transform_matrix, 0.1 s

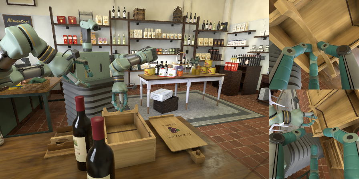R 475 -258 1162, 5 76 -65, -1 -65 -76, 45, tips 0 -30 147, 27 15 146, -26 15 147. L 452 -56 967, 23 -14 -96, 81 -52 27, 7, tips 0 16 147, 7 -6 144, -7 -5 144. Base. Camera 1023 -528 1282, -68 69 -27, 71 70 0
right matrix: 0.999 -0.010 0.049 0.475 -0.044 -0.650 0.759 -0.258 0.024 -0.760 -0.649 1.162; gripper: 0.045; thumb: 0.000 -0.030 0.147; index: 0.027 0.015 0.146; middle: -0.026 0.015 0.147
left matrix: 0.535 0.812 0.234 0.452 0.845 -0.516 -0.141 -0.056 0.007 0.273 -0.962 0.967; gripper: 0.007; thumb: 0.000 0.016 0.147; index: 0.007 -0.006 0.144; middle: -0.007 -0.005 0.144
base: 0.000 0.000 0.000

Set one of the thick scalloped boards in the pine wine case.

right matrix: 0.999 -0.012 0.048 0.474 -0.044 -0.649 0.759 -0.258 0.023 -0.761 -0.649 1.162
left matrix: 0.535 0.810 0.241 0.451 0.845 -0.517 -0.139 -0.058 0.012 0.279 -0.960 0.965; gripper: 0.000; thumb: 0.000 -0.004 0.136; index: 0.006 0.007 0.140; middle: -0.005 0.008 0.139
